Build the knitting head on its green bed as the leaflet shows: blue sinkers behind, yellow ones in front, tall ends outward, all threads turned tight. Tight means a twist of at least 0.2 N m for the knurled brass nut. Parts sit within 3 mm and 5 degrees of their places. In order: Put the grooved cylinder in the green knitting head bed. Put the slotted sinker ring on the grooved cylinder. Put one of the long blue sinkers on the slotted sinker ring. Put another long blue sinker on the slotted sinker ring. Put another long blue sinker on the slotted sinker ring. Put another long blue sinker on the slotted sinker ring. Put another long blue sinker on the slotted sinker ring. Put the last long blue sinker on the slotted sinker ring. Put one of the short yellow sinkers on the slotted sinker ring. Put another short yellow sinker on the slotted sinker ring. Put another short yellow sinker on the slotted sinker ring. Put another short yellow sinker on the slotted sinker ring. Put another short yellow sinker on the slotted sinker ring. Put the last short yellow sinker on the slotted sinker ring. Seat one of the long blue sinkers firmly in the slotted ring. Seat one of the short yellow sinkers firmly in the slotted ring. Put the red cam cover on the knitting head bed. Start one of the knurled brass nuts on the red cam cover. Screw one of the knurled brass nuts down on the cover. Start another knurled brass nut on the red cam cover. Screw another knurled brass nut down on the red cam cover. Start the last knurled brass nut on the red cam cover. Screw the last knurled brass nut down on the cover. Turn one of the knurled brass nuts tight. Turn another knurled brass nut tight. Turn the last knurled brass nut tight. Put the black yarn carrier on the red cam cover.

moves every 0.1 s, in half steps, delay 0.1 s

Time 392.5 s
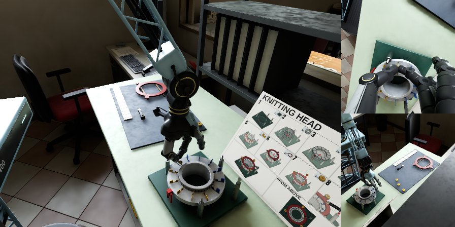C535 R507631378500600500570500572000t500489675i530595677m500508677r470595676e442467359

R497498501
hold
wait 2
R499498502
hold
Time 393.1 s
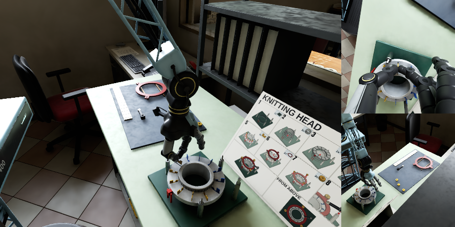C535 R507631378500600500570500572000t500489675i530595677m500508677r470595676e442467359

hold
hold
R501502498
R501506498
R501510498
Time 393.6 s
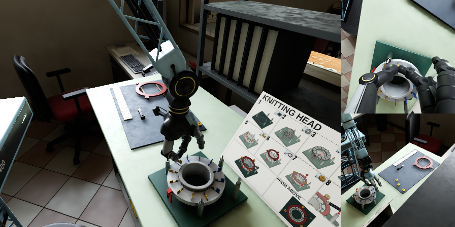C535 R507631378500600500570500572000t500489675i530595677m500508677r470595676e442467359

R500510500
R500508500
R498508499
hold
